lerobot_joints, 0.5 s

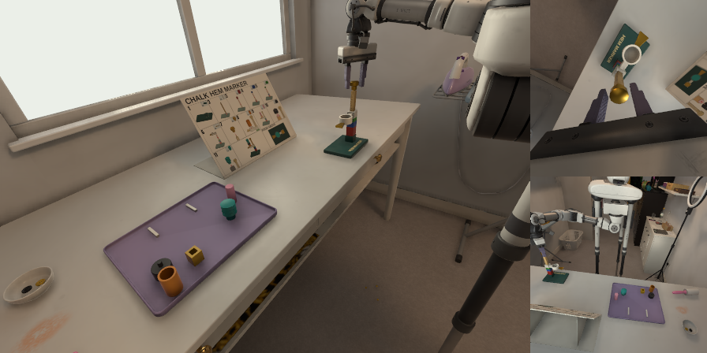R joints 99 99 -81 79 -83 100 -144, 541 -506 230, 1 -1 -100, 82 58 0, 40. Torso joints 625. Base. Camera 368 419 436, 46 -72 -52, -87 -47 -11
{"j1.pos": 99.3, "j2.pos": 98.6, "j3.pos": -81.1, "j4.pos": 79.0, "j5.pos": -83.3, "j6.pos": 99.9, "j7.pos": -144.3, "grip.pos": 36, "t1.pos": 625.1, "forward.pos": 0.0, "left.pos": 0.0, "turn_left.pos": 0.0}

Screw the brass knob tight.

{"j1.pos": 99.2, "j2.pos": 98.4, "j3.pos": -80.8, "j4.pos": 79.0, "j5.pos": -83.9, "j6.pos": 100.4, "j7.pos": -162.9, "grip.pos": 23, "t1.pos": 625.1, "forward.pos": -0.1, "left.pos": -0.1, "turn_left.pos": 0.0}
